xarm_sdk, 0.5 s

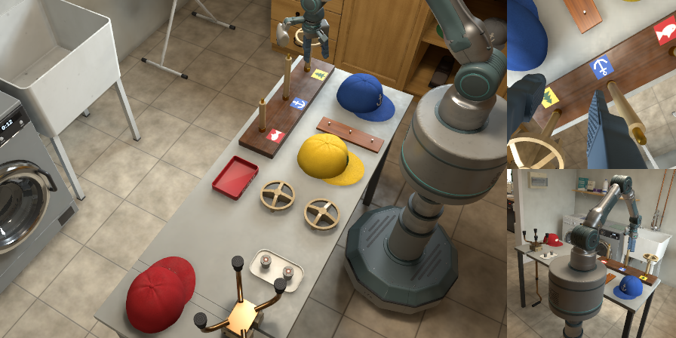R 602 93 249, 0 0 -100, 55 84 0, 56. Base. Camera -215 1267 1422, 42 -44 -80, -73 -68 0
arm.set_servo_cartesian([602.3, 93.0, 249.2, 180.0, -0.2, 146.7])
arm.set_gripper_position(526)
base.move(0.0, 0.0, 0.0)

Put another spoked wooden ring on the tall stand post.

arm.set_servo_cartesian([515.4, 186.2, 219.2, 180.1, -0.3, 145.7])
base.move(0.0, -0.1, 0.0)
